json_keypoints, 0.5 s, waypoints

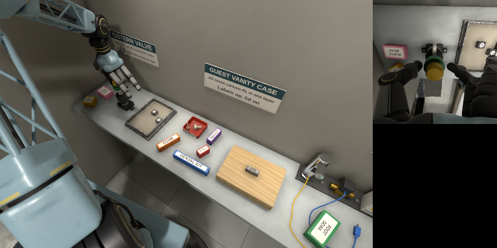R 623 465 151, 0 0 -100, -22 -98 0, 60, tips 0 -43 176, 30 119 162, 0 41 178, -30 119 162. Camera 102 -169 745, 55 29 -78, 41 -91 -5
{"arm": {"points": [623.4, 465.4, 270.9, 631.7, 504.2, 150.8, 614.3, 425.9, 151.1], "thumb": [0.0, -42.9, 175.5], "index": [30.3, 119.4, 161.6], "middle": [0.0, 40.6, 177.9], "ring": [-30.3, 119.1, 161.8]}}

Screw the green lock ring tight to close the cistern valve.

{"arm": {"points": [623.0, 465.9, 271.8, 596.9, 496.7, 151.9, 648.1, 435.1, 151.7], "thumb": [0.0, -44.0, 175.6], "index": [30.3, 124.9, 156.5], "middle": [0.0, 40.2, 177.9], "ring": [-30.3, 124.3, 157.4]}}
